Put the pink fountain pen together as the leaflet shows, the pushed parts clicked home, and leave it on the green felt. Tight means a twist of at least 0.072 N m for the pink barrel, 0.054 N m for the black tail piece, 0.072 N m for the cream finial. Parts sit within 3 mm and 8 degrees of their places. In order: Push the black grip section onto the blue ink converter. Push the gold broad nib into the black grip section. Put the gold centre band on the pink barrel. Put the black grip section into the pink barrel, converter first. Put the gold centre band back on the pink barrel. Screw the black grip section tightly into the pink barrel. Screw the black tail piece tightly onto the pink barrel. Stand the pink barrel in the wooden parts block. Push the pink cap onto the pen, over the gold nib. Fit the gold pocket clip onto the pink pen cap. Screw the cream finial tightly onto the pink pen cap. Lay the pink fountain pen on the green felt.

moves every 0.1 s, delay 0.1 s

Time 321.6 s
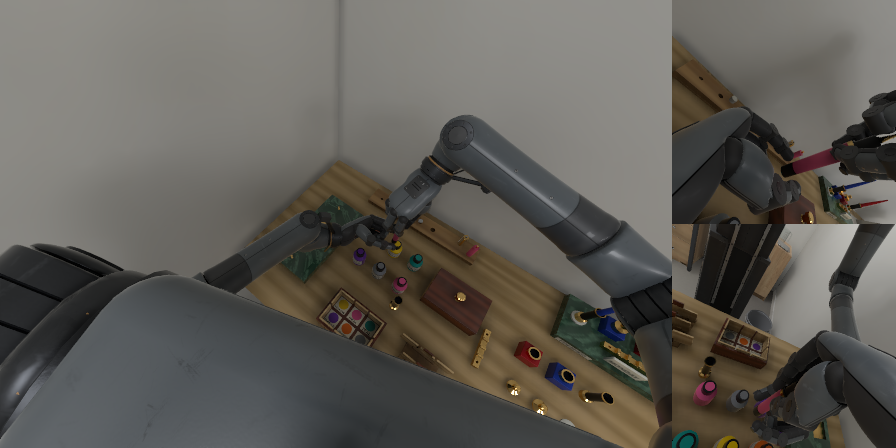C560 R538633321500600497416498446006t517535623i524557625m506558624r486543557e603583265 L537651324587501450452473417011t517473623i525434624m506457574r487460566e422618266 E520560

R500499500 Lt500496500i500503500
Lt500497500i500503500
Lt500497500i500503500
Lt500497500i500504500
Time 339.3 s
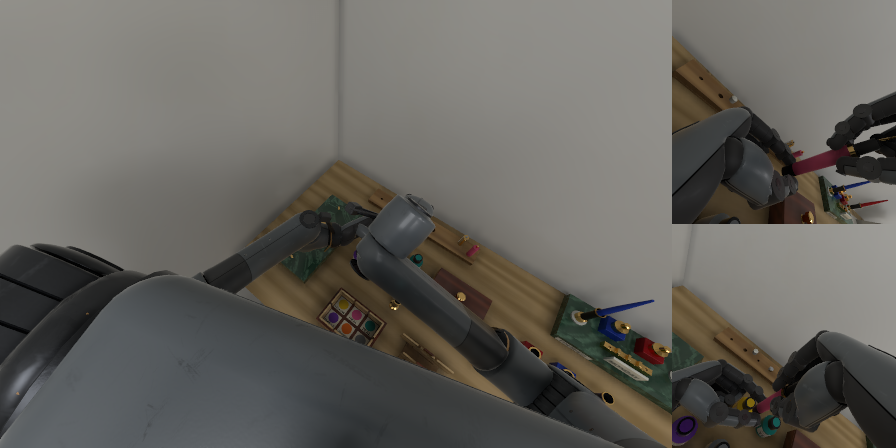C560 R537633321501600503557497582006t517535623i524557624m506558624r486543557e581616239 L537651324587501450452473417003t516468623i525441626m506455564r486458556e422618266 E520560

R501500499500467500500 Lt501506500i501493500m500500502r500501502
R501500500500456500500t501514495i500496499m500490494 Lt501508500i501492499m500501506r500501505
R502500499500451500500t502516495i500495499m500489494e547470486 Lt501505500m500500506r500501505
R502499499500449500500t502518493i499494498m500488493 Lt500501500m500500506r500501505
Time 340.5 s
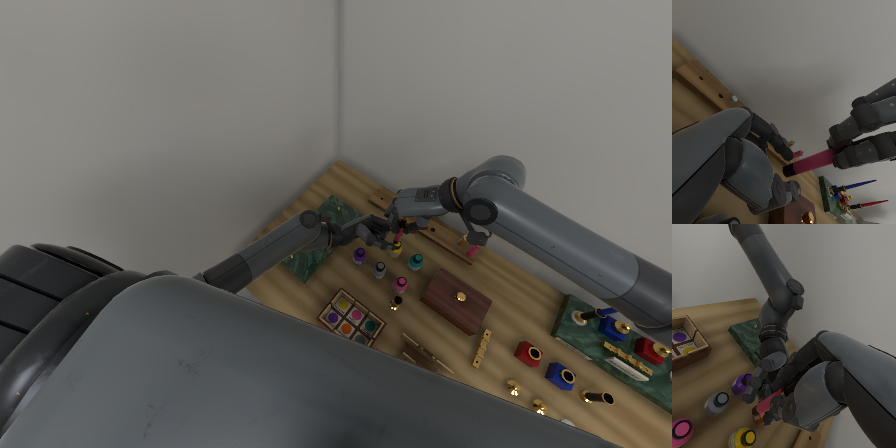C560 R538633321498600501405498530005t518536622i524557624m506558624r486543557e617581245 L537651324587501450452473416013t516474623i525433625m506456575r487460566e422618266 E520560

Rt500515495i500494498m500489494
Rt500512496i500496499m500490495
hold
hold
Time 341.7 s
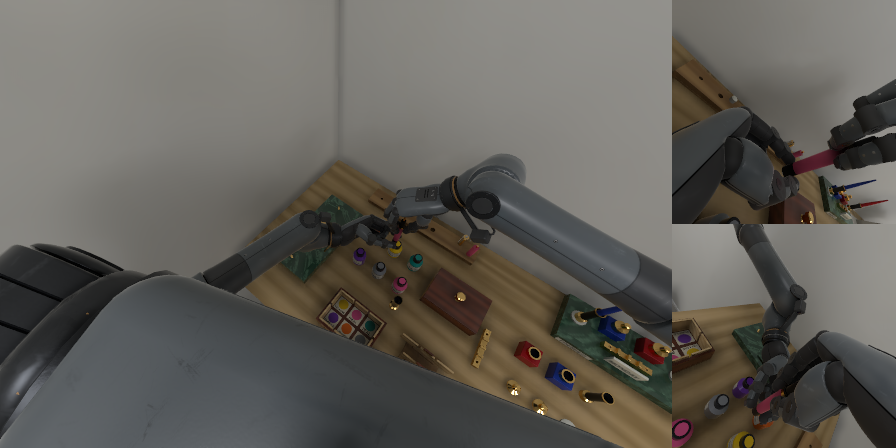C560 R538633321496600501404496528005t517536623i524557624m506558624r486543557e616581246 L537651324587501450452473416003t517468623i525440625m506456575r487460566e422618266 E520560

Li500504498
Lt501488496i499511495m500500498r500500498
Lt503480493i499519491m500500497r500500497
Lt503478491i498521490
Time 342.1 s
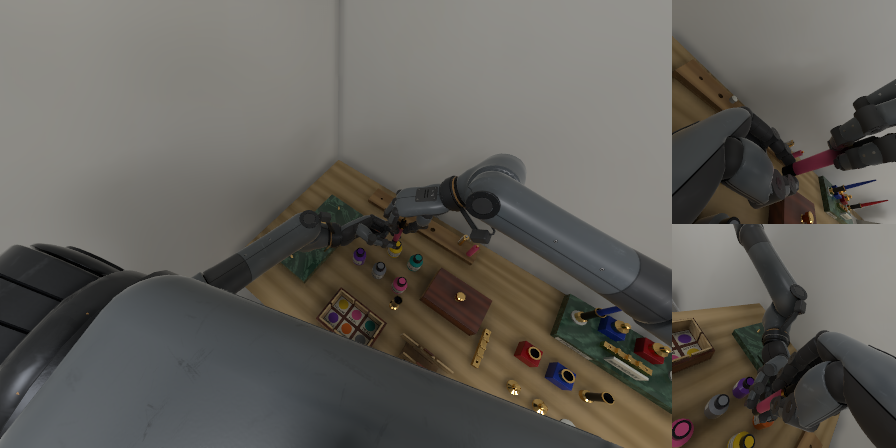C560 R538633321496600501404496528005t517536623i524557624m506558624r486543557e616581246 L536651324587501450452473417001t516467623i524442624m506456574r487460565e422618266 E520560

Lt503479492m500500497r500500497
Lm500500497r500500497
Li498521490m500500497
Lm500500497r500500497
R500500500500501500500
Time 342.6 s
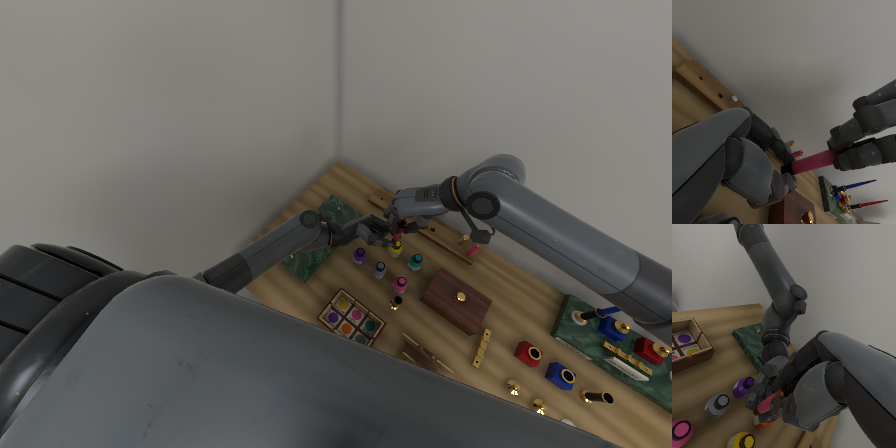C560 R538633321496600501404496528005t517536623i524557624m506558624r486543557e616581246 L537651324587501450452473417000t515465622i524443624m506456570r487460561e422618266 E520560

R500500500501507500500 Lm500500497r500499497
R500499499500513500500
R500499499500516500500 Lm500500497r500499498
R500499500500515500500
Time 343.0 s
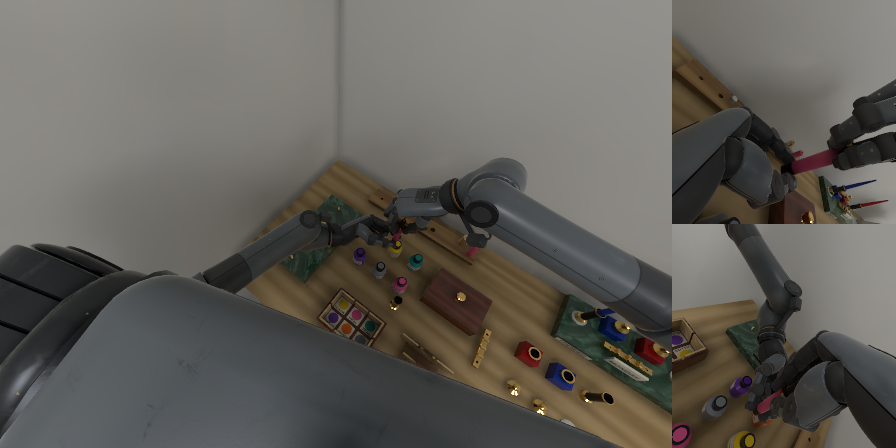C560 R538633321496600501407496538005t517536623i524557624m506558624r486543557e617581243 L537651324587501450452472417000t515465622i524443624m506456567r487459558e422618266 E520560

R500500500500509500500
Lt505481493m500499498r500499499
hold
hold
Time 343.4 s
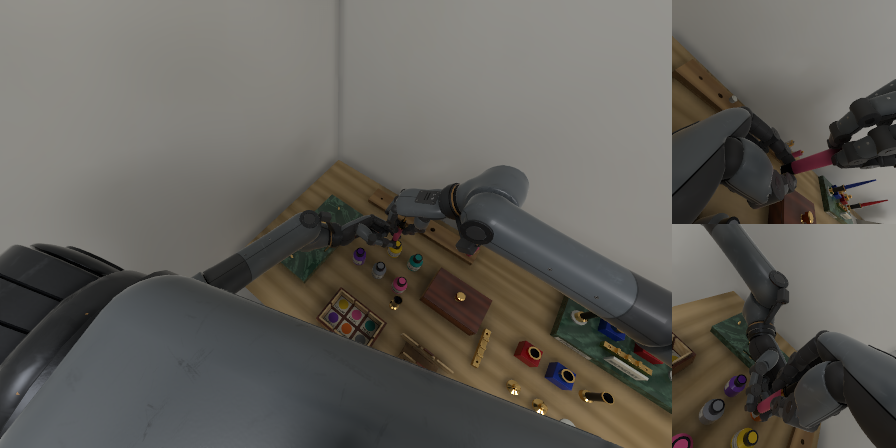C560 R537633321497600502414496550005t517536623i524557624m506558624r486543557e617583241 L537651324587501450452473417000t515465622i524443624m506456564r487459557e422618267 E520560

R500500500500507500500
R500500500500514500500
R500499499501516500500
R500499499501515500500
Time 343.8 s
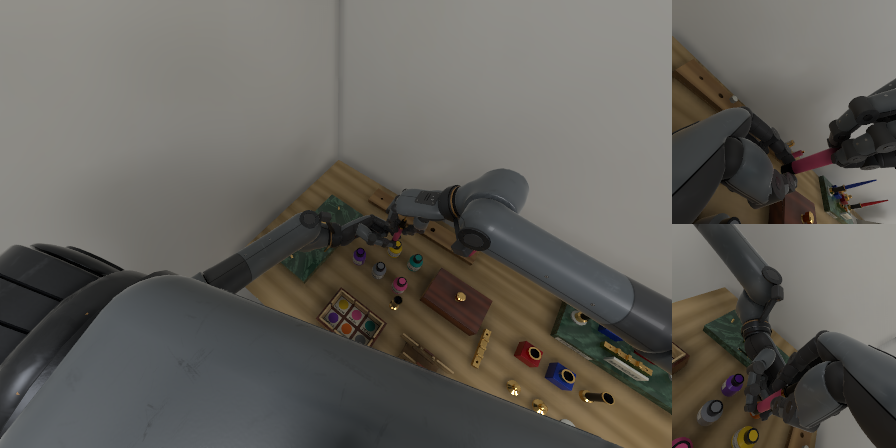C560 R537633321497600502419496559005t517536623i524557624m506558624r486543557e617584239 L536651324587501450452472417000t516465623i524443624m506455563r486458556e422618266 E520560

R500500500500509500500
hold
Rt502515495m500488494
Rt503517494i500494498m500487493
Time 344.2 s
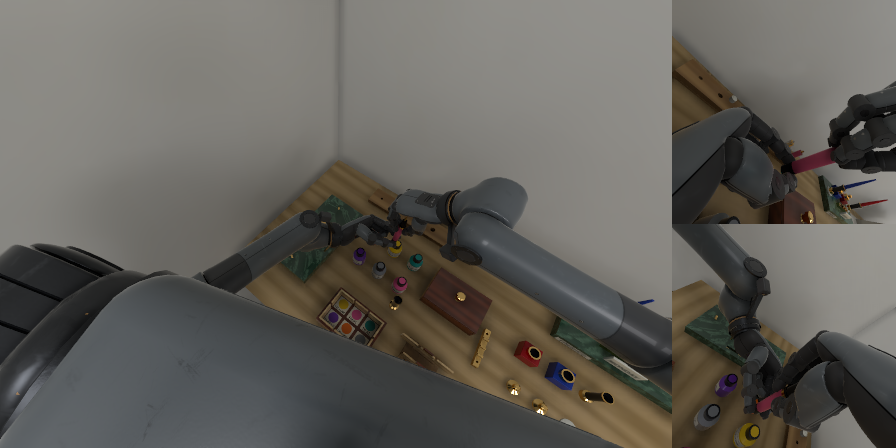C560 R538633321497600503428496570005t516535623i524556624m506558624r486543557e616587237 L537651324587501450452473417000t516465623i524443624m506455563r486458556e422618267 E520560

R500499499500502500500t503521492i499492497m500486492
R500499499500507500500
R499500500500513500500
R499500500500516499500t504521492i499493497
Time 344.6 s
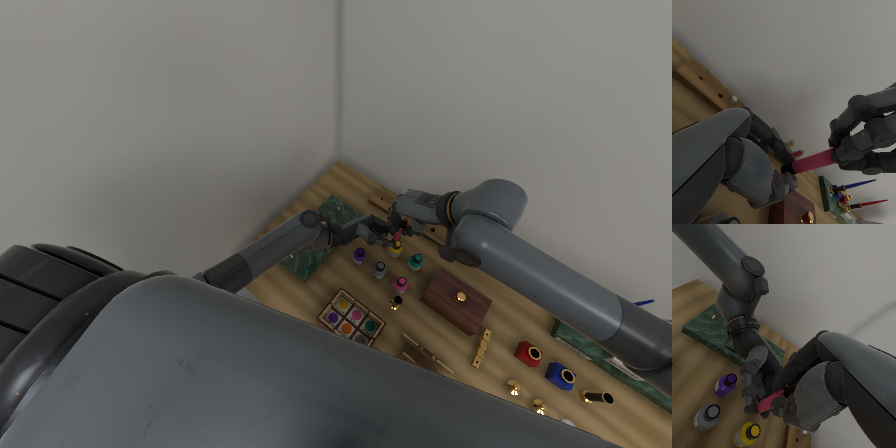C560 R537633321497600503432496573005t516535623i524556624m506558624r486543557e615588236 L537651324587501450452473417000t516465623i524443624m506455563r486458556e422618267 E520560

R500500500500515499500t504518493i500495498m500487493
R500500500501509500500t503514495i500498499m500489494
Rt504517494i500496499m500488494
Rt504519493i500494498m500487493
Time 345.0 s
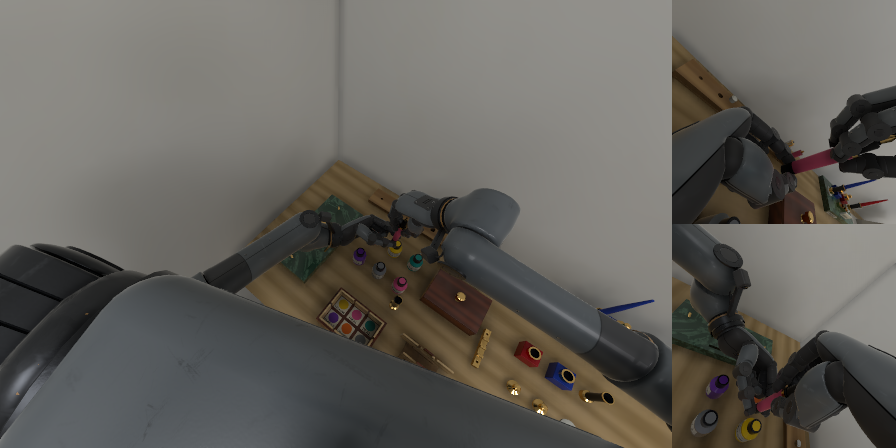C560 R537633321498600504447496585005t516535623i524556624m506558623r486543557e612594233 L537651324586501450452473417000t516464622i524442624m506455563r486458556e422618267 E520560

Rt504521492i499493498m500486493
hold
hold
Rm500486492
hold
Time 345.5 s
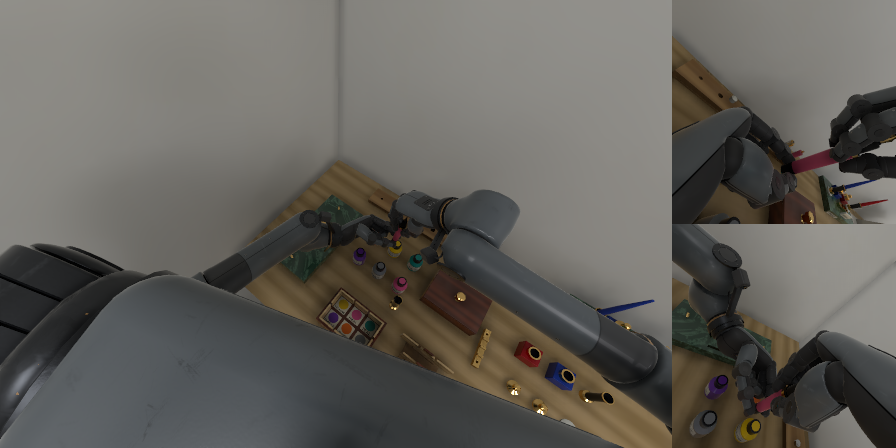C560 R537633321498600504447495585005t516535623i524556624m506558624r486543557e612594233 L537651324586501450452473417000t516464622i524442624m506455563r486458556e422618267 E520560

hold
R500500500500505500500
R500500500500508500500
hold
R500499500500502500500t504518494i500495498m500487494
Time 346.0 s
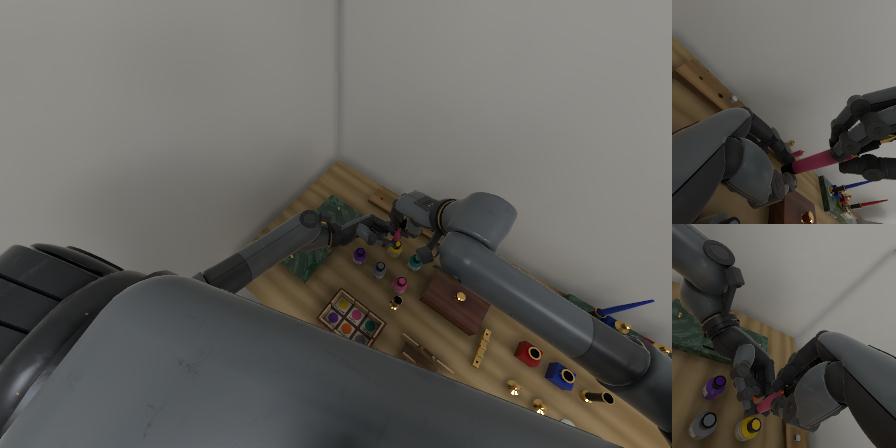C560 R537633321498600504453495588005t517535623i524556624m506558623r486543557e611595233 L537651324587501450452473417000t516464622i524442624m506455563r486458556e422618267 E520560

Rt503515494i500496498m500488494
R500500500t503518494i500495498
R500500500500501500500t503521492i499492497m500486492
R499500500500508500500
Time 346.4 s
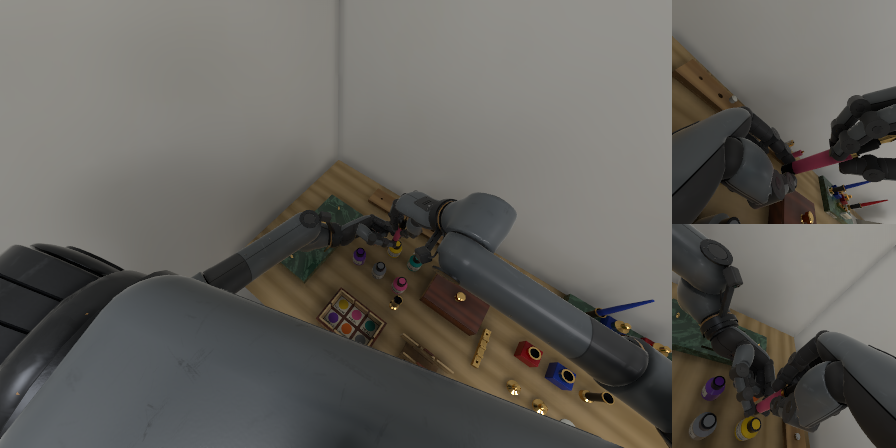C560 R537633321498600504454495589005t517535623i524556624m506558624r486543557e611596232 L537651324587501450452473417000t516464622i524442625m506455563r486458556e422618266 E520560

R499500500500514500500
R499500499500510500500t504521492
hold
Lt505482493i498523489r500499500
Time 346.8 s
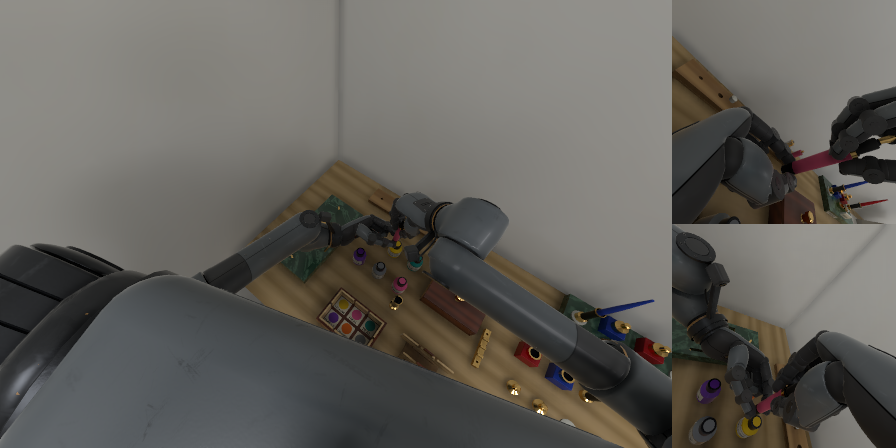C560 R537633321499600505466495594005t517535623i524556624m506558623r486543557e608599232 L537651324586501450452473417000t516464622i524442625m506455563r486458556e422618267 E520560

hold
R501500500500502500500
R500500500500508500500
R499499500500514500500
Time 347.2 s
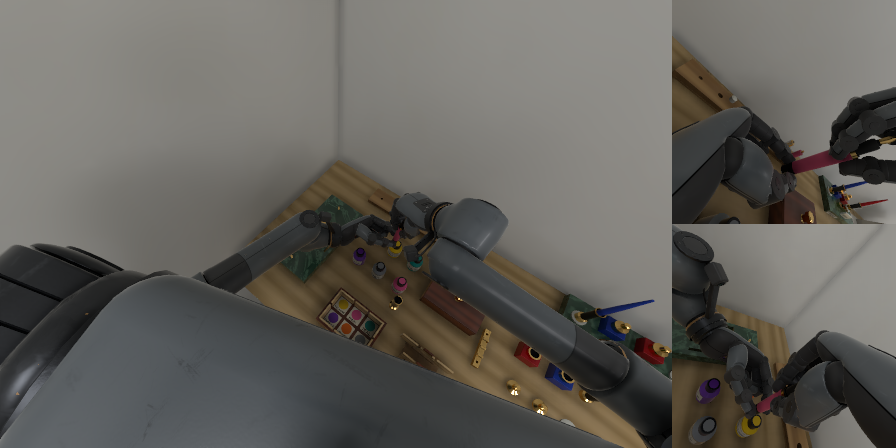C560 R537633321499600505469495595005t517535623i524556624m506558623r486543557e607599232 L536651324586501450452473417000t516464622i525442625m506455563r486457556e422618266 E520560

R499499500500511500500
R500500500
hold
hold
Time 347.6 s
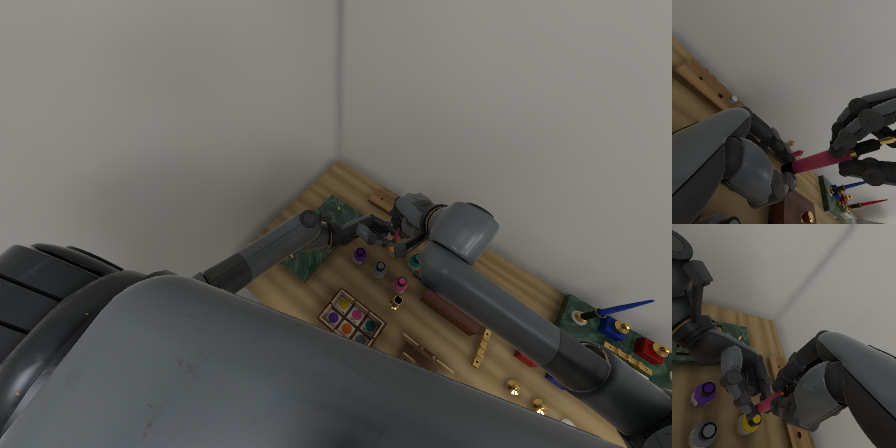C560 R537633321499600505480495598005t517535623i524556624m506558623r486543557e604603232 L537651324586501450452473417000t516464622i525442625m506455563r486457556e422618267 E520560

Rt504520492i499494498m500487493 Lt504487496i498518492
Rt504518494i500496499m500488494 Lt501496499i499506498
Rt504516494m500489494 Lt500501500i500499500
Rt503514495 Lt500501500i500499500
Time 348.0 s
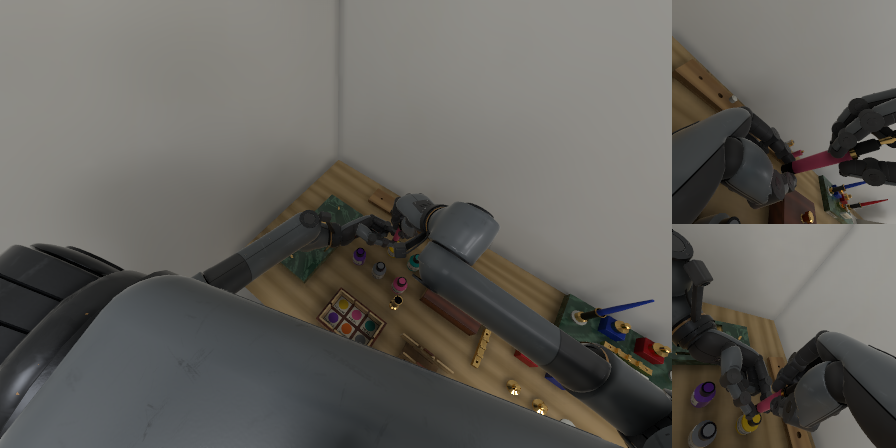C560 R537633321499600505480495598005t517535623i524556624m506558624r486543557e604603232 L537651324586501450452473417000t516464622i525440625m506455563r486457556e422618267 E520560

Ri500496498m500490495 Lt500502500i500499499
Rt501510496m500492496 Lt500503500i500499499
Rt500508498i500497499m500494498 Lt501506500i501494499m500500502r500501502
R501500499t500507498 Lt501514501i501489500m500501506r500501505
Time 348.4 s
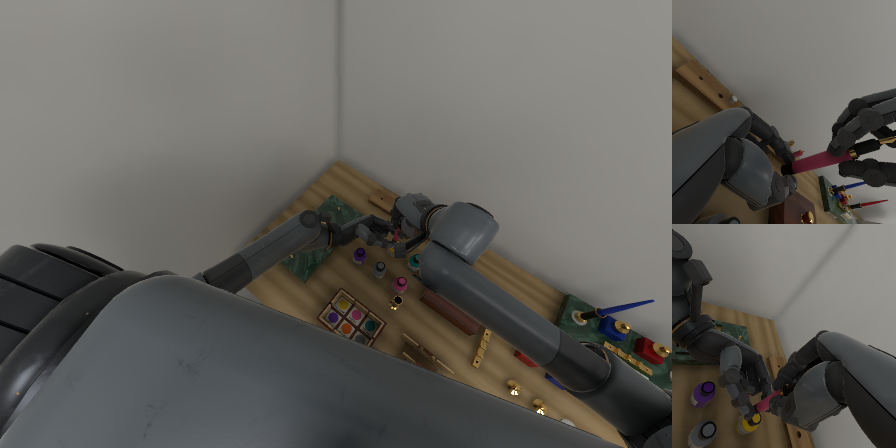C560 R537633321500600505480495598005t519535623i524557624m506557623r486543557e604603232 L536651324587501450452473417004t515467622i525438625m506455563r486457556e422618266 E520560

R506499496 Lt501511501i501491500m500502507r500501505
R514497493 Lm500501508r500501505
R522499492500499500500 Lm500500506r500501505
R527503496 Lr500501504
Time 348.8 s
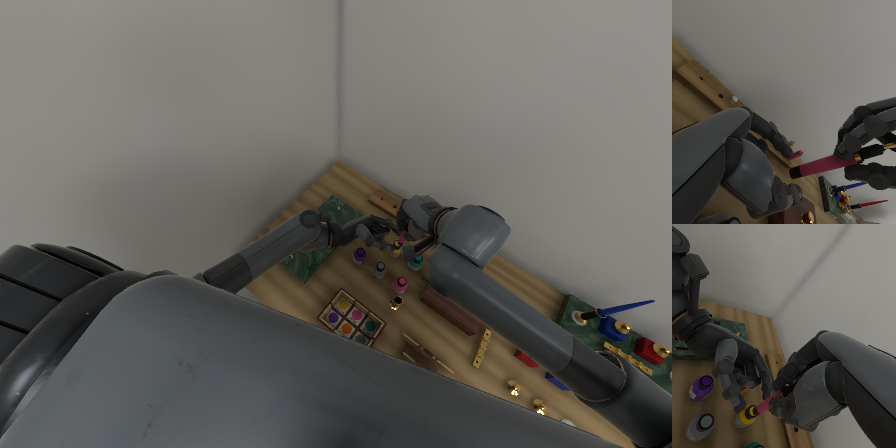C560 R541632319499600505480495598006t519535623i524557625m506557624r486543557e606601228 L537651324587501450452473417019t517478623i526429624m506457571r487458562e422618266 E520560

R530512510499498500500 Lr500501503
R532520524499498500500 Lm500500501r500501502
R533525531500498500500 L500500501495500502500m500500501
R532526532500498500500t499510497i500496498m500494497 L500499501490500505500
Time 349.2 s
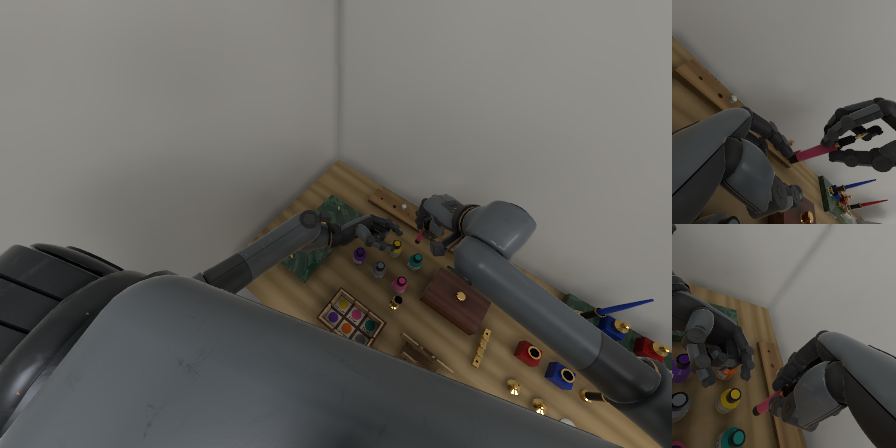C560 R555639325499600504477496597006t519535623i524557625m506557624r486543557e611597225 L536651324587501450452472417020t516479623i526429624m506456574r487460566e422618267 E520560

R532526532500498500500t499511496i500495498 L501497501487500507500
R532525531501497500500m500493496 L501497501486500509500
R532526531501497500500 L501497501487500508500
R529525530500498500500 L500497501490500506500
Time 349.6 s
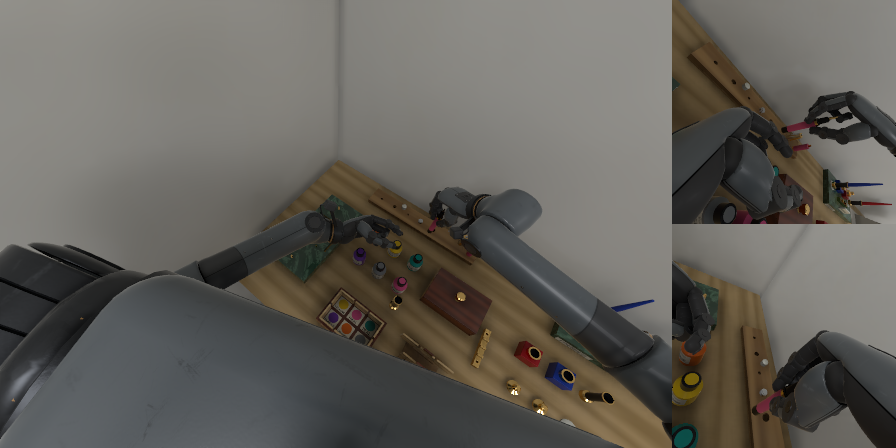C560 R569650339499600504473496596006t518535623i524557624m506557624r486543557e612595231 L537650324586501450457451424020t517479623i526429624m506456575r487460567e417615272 E520560

R519520519500499500500 L500499500494500503500
R507513507
R500509501
R499506499t499507498i500498499m500495498
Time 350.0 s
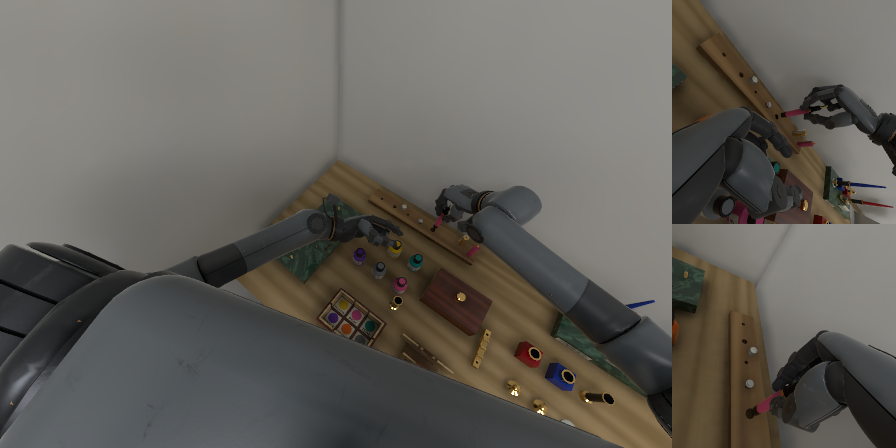C560 R576658345499600503472496596006t518535623i524557624m506557623r486543557e610594237 L537649324586501450459444428020t517479623i526429624m506456575r487460567e416613274 E520560

R500503499
R500501500
hold
hold
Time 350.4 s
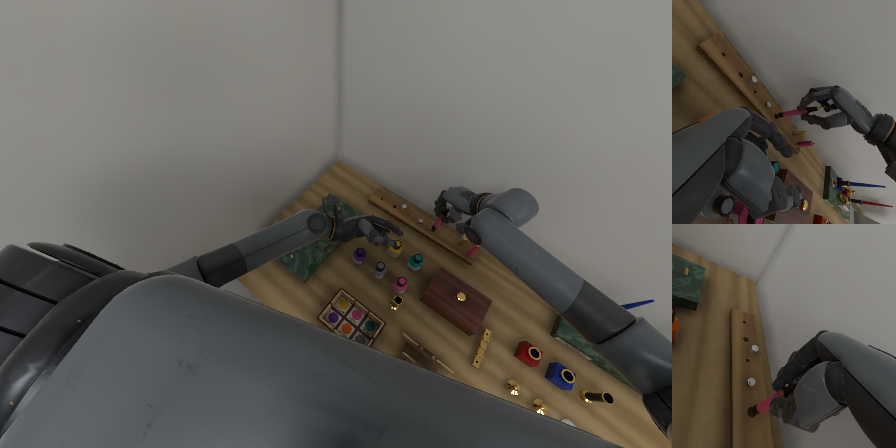C560 R576660345499600504472496596006t517535623i524557624m506558624r486543557e610595237 L537649324586501450459444428020t517479623i526429624m506456575r487460567e416613275 E520560

hold
hold
hold
R500500500500499500500 Lt500503501i500495502m500500504
Lt500514502i501484502m500496521
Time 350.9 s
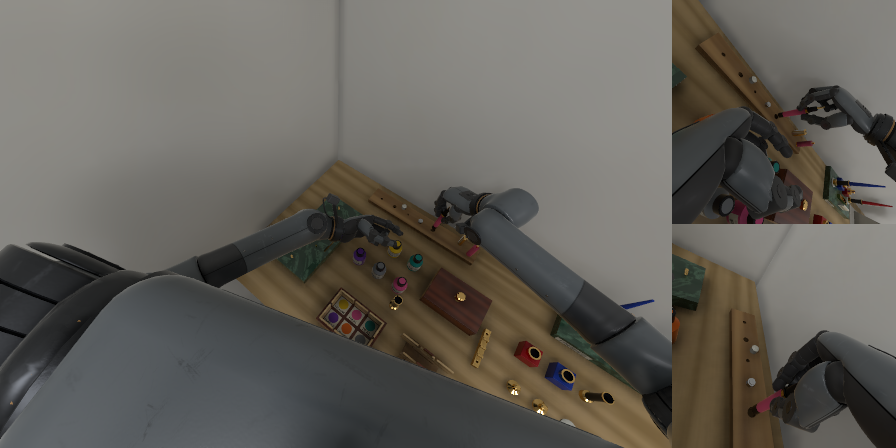C560 R576660345499600504472496596006t517535623i524557624m506558624r486543557e610595237 L537649324586501450459444428020t517479623i526429624m506456575r487460567e416613275 E520560

Lt500525501i502476501m500475542
Lt500529498i503471497m500451544
Lt501522497m500441529
Lm500462509
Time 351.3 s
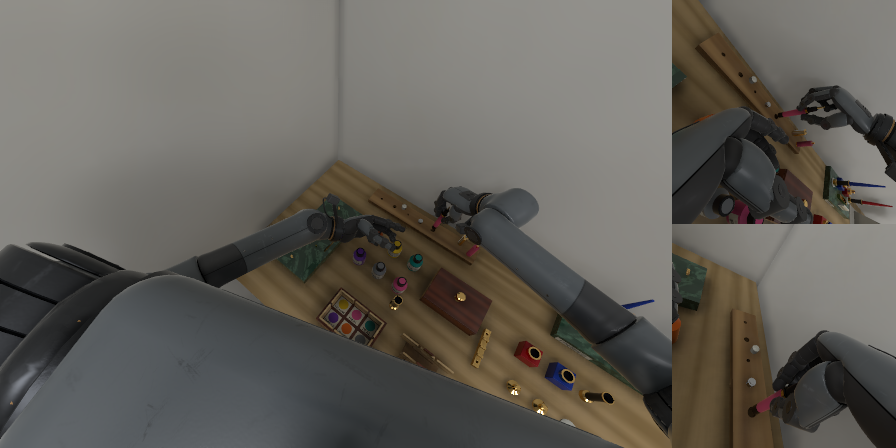C560 R576660345499600504471496596006t517535623i524557624m506558624r486543557e610595238 L537649324586501450459444428075t516505624i528400625m506425621r487460567e416613275 E520560

Lm500478500
hold
Lt500501500m500495500
R499501500499500498500
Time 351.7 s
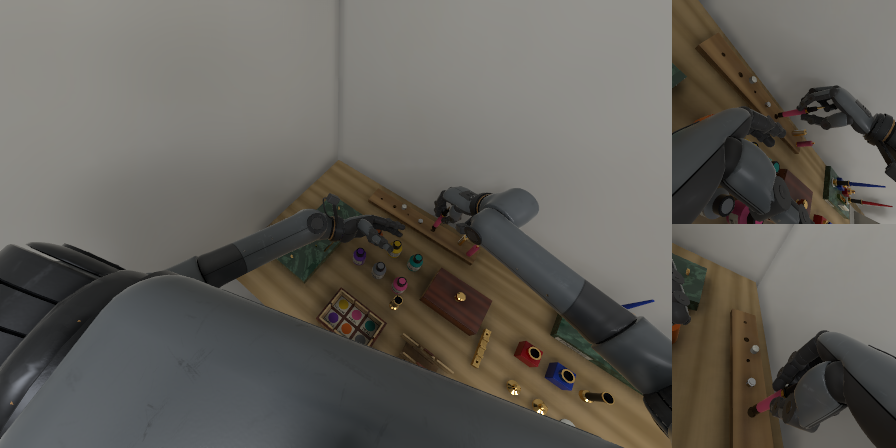C560 R576660345499600504471496596006t517535623i524557624m506558624r486543557e610595238 L537649324586501450459444428096t517512622i529394623m506394624r487460567e416613275 E520560

R498502501498500497500
R498503501
R499504500
R500505500
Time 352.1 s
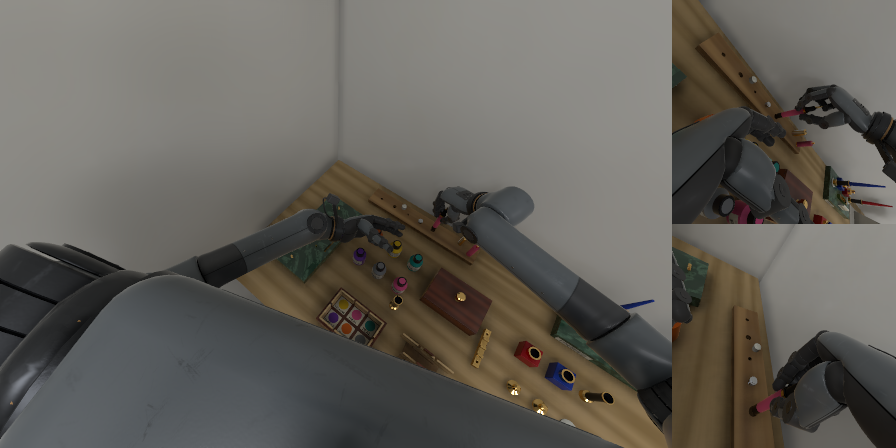C560 R575661346502600502471499596006t517535623i524557624m506558624r486543557e609595239 L537649324586501450459444428096t517513622i529394623m506393624r487460567e416613274 E520560

R500504500
R500503500
R500504500
R499504500
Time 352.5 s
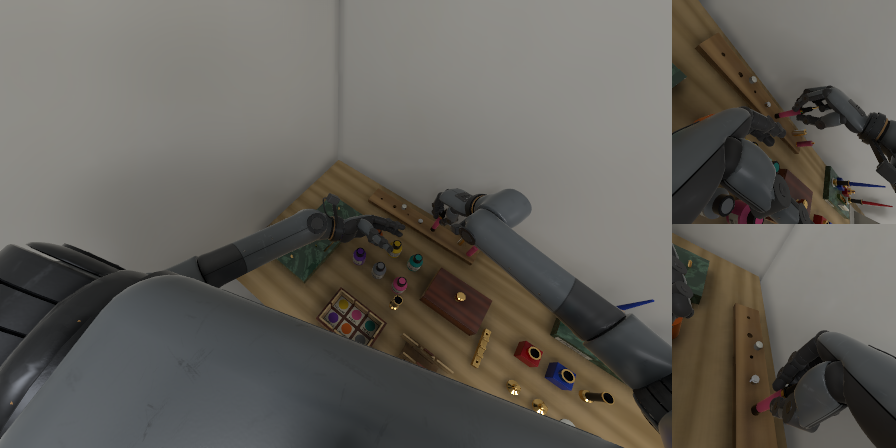C560 R575663346502600502471499596006t517535623i524557624m506558624r486543557e608596239 L537649324586501450459444428096t517513622i529394623m506393624r487460567e416613275 E520560

R499504500
R500503500
R500503499
R500503499
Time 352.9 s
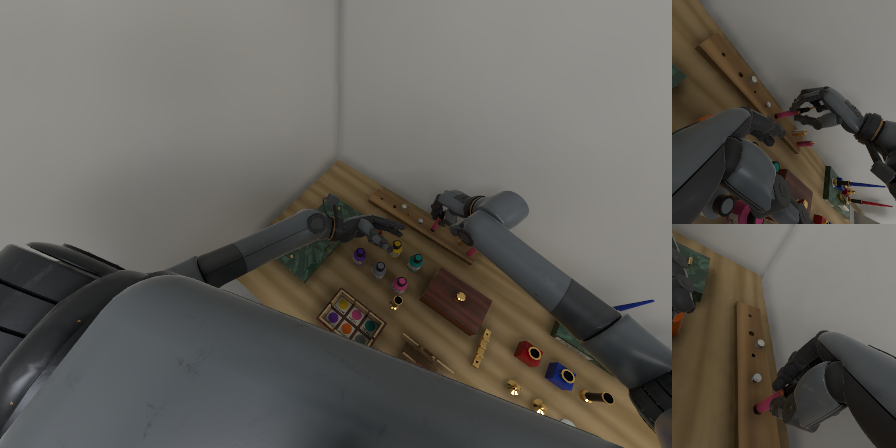C560 R575664346502600502471499596006t517535623i524557624m506558624r486543557e608597239 L537649324586501450459444428096t517513622i529394623m506393624r487460567e416613275 E520560

R500502500
R500501500
R500500500
hold
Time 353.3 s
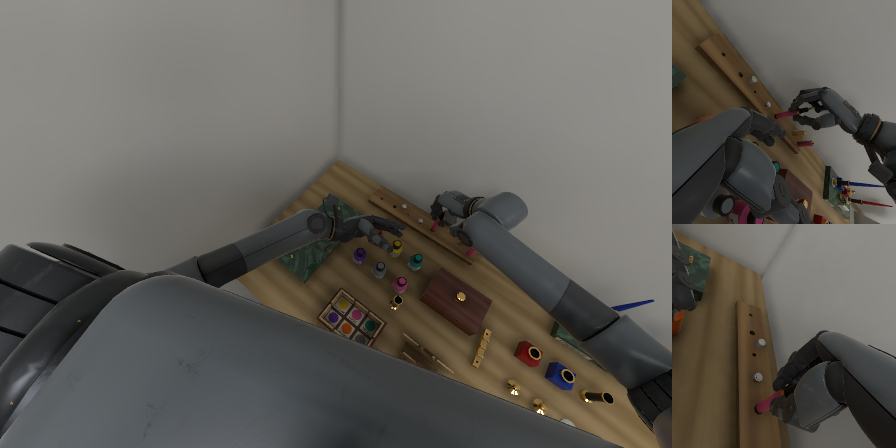C560 R575665346502600502471499596006t517535623i524557624m506558624r486543557e608597239 L537649324586501450459444428096t517513622i529394623m506393624r487460567e416613275 E520560

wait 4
Rt500505499i500498500m500496499
R500499500t500501500i500499500m500499500
Rt500499500i500501500m500501500
Rt500499500i500502500m500502500
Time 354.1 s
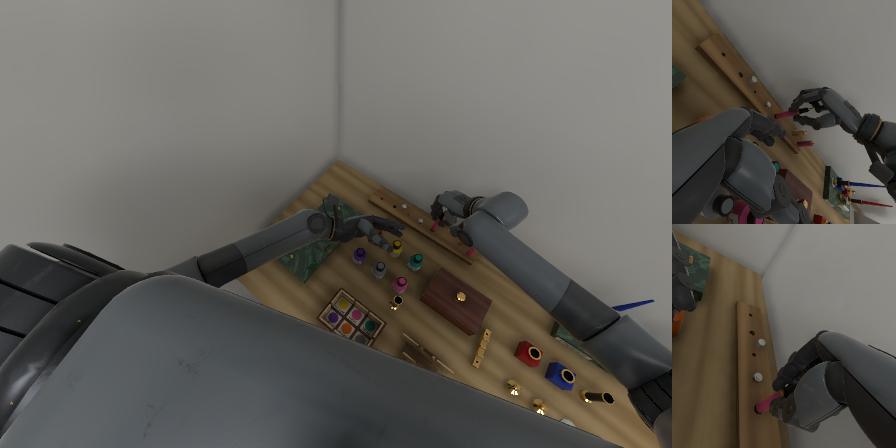C560 R575665346502600502471499596008t517534623i524557624m506558624r486543557e608597239 L537649324586501450459444428096t517513622i529394623m506393624r487460567e416613275 E520560

Rt500498500i500503500
R500497500t500497500i500503500m500503500
R500484500499501500500t500494500i501508500m500507500r500499503
R500470499499502500500m500507500r500499505
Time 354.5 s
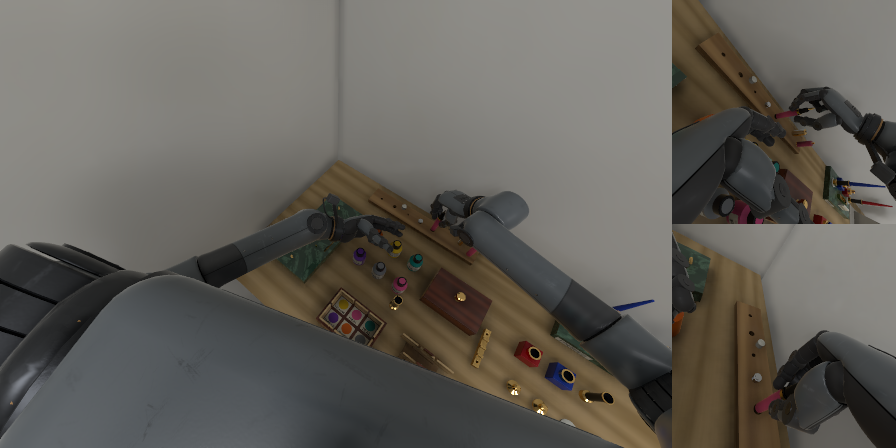C560 R575664345502600501471499596013t517531623i525560624m506561624r486543557e608597239 L537649324586501450459444428096t517513622i529394623m506393624r487460567e416613275 E520560

R504461496500504500500t500496500r500499505
R508460492500508500500r500499506
R513476488500518500500r500499505
R517495485500528501500r500499504
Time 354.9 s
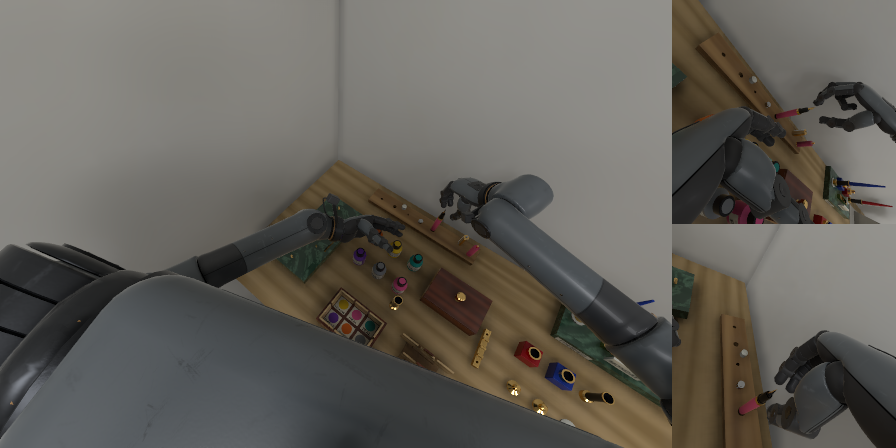C560 R578647344502600501481499598024t517527623i525567624m506567624r487541563e612593236 L537649324586501450459444428096t517513622i529394623m506393624r487460567e416613275 E520560

R521508482500533501500
R524514479499534500500
R524517478499534500500r500500501
R524517478500534501500
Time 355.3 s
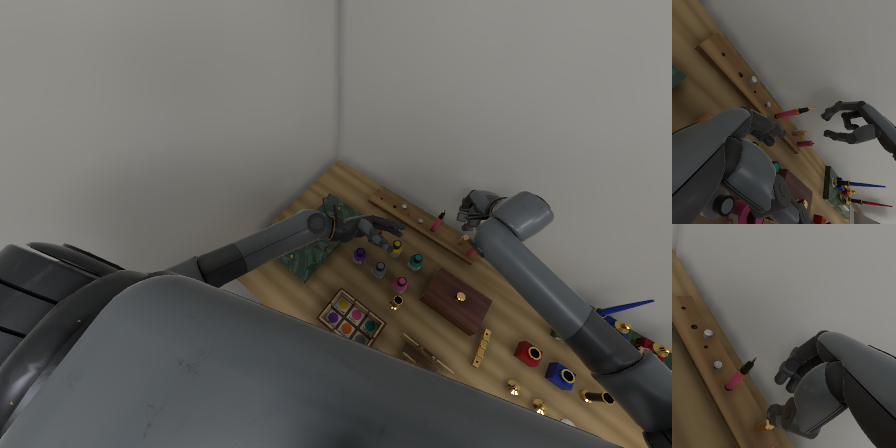C560 R587651335501600500530500595024t517526623i525567624m506567624r487541566e608600227 L537649324586501450459444428096t517513622i529394623m506393624r487460567e416613275 E520560

R524518478500533501500e486514488
R523518480499531500500
R516516487499522499500
R506514494500512500500
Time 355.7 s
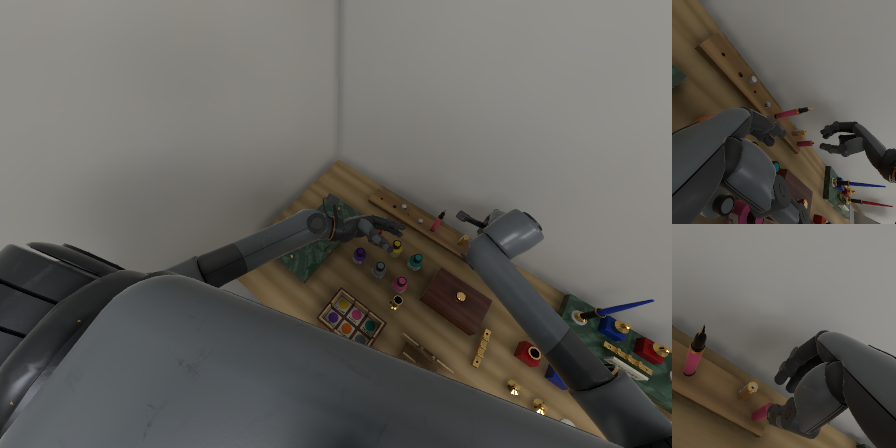C560 R597658326500600500570500571024t517526623i525567624m506567624r487541567e602606221 L537649324586501450459444428096t517513622i529394623m506393624r487460567e416613275 E520560

R501509498500505500500
hold
hold
hold
R499507500
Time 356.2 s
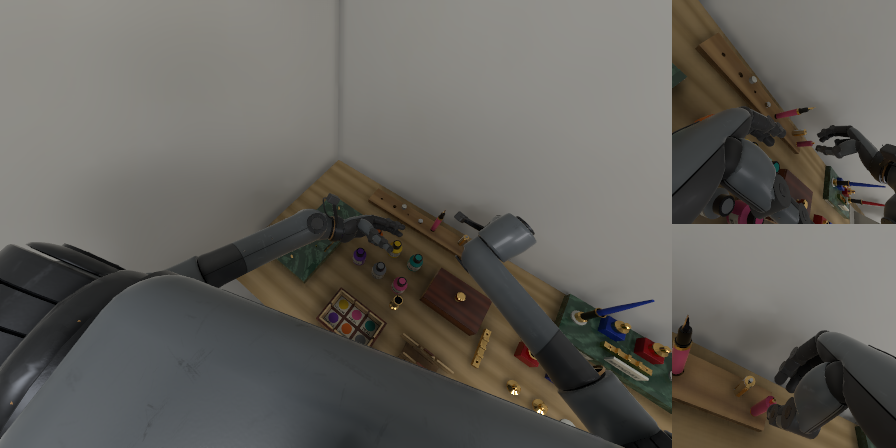C560 R598661325500600500575500566024t517526623i525567624m506567624r487541567e599608221 L537649324586501450459444428096t517513622i529394623m506393624r487460567e416613275 E520560

R499515500
R499521499
R500523499
R500524499
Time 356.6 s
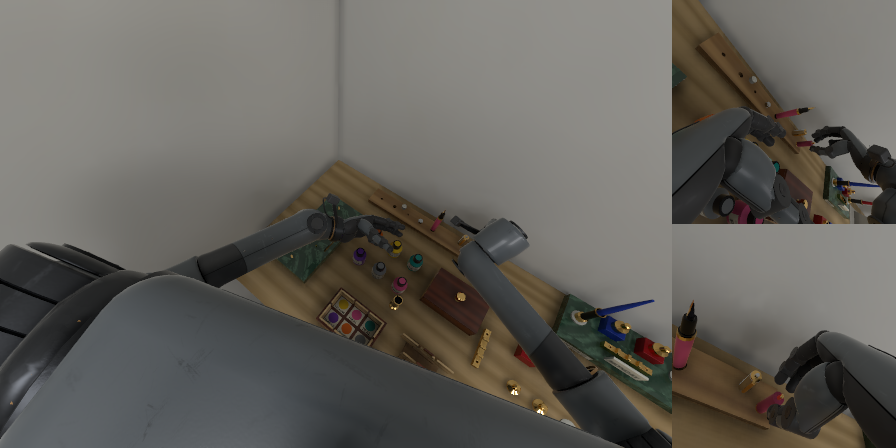C560 R598666325500600500575500566024t517526623i525567624m506567624r487541567e598609221 L537649324586501450459444428096t517513622i529394623m506393624r487460567e416613275 E520560

R500522500
R500516500
R500507500
R500502500
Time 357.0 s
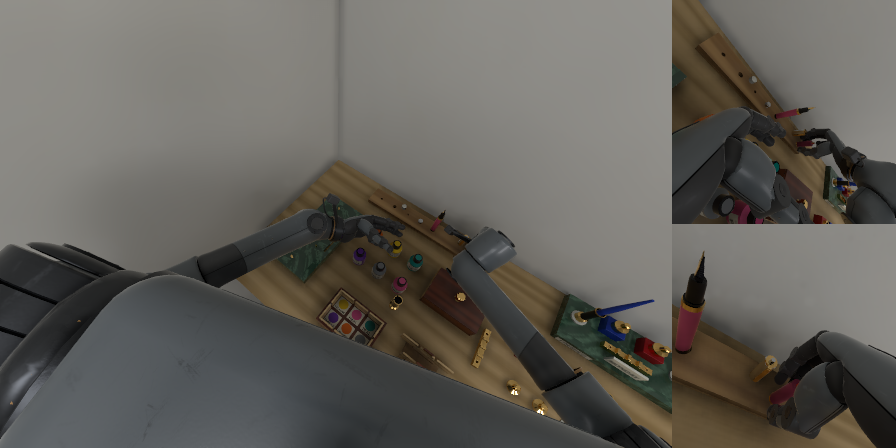C560 R598675325500600500575500566024t517526623i525567624m506567624r487541567e595611222 L537649324586501450459444428096t517513622i529394623m506393624r487460567e416613275 E520560

hold
R500500500
Re503498502
hold
hold
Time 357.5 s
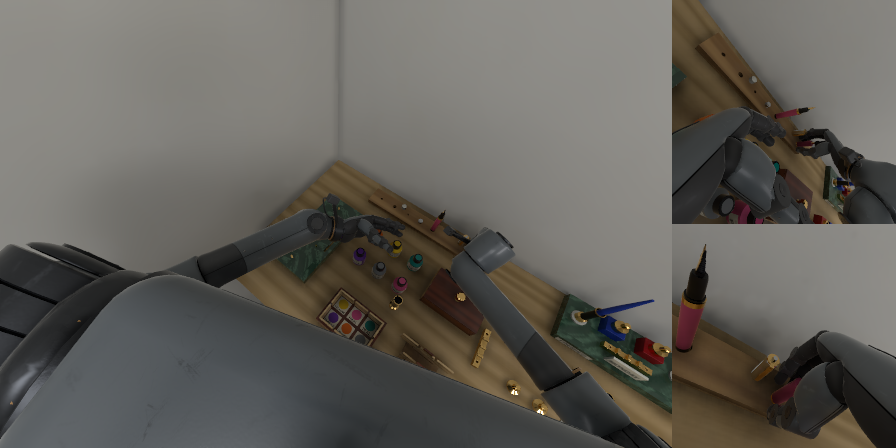C560 R598676325500600500575500566024t517526623i525567624m506567624r487541567e596611222 L537649324586501450459444428096t517513622i529394623m506393624r487460567e416613275 E520560

Rt500502500i500499500m500498500
Rt500504500i500496500m500495500
hold
Rt500504500i500496500m500495500
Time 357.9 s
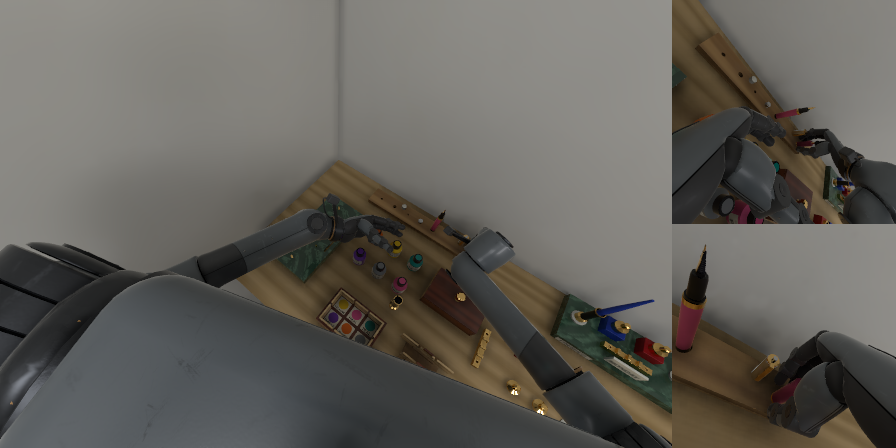C560 R598676325500600500575500566020t517529623i525565624m506564624r487541567e596611222 L537649324586501450459444428096t517513622i529394623m506393624r487460567e416613275 E520560

Rt500503500i500496500m500495500
Rt500503500i500496500m500495500
Rt500503500i500496500m500495500
Rt500504500i500496500m500495500
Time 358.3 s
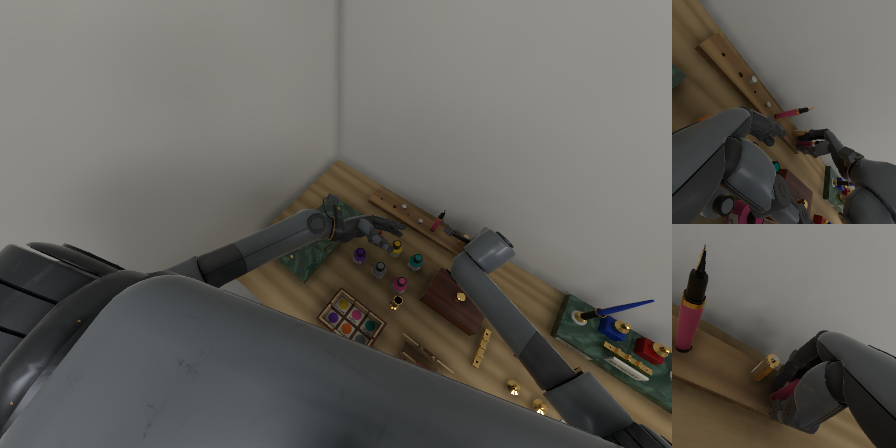C560 R598676325500600500575500566011t517532623i525560624m506559625r487541567e596611222 L537649324586501450459444428096t517513622i529394623m506393624r487460567e416613275 E520560

Rt500499500i500496500m500501500
Rt500501500i500499500m500499499
Rt500506498i500499499m500497498r500500499
Rt501511497i500498499m500494498r500500497
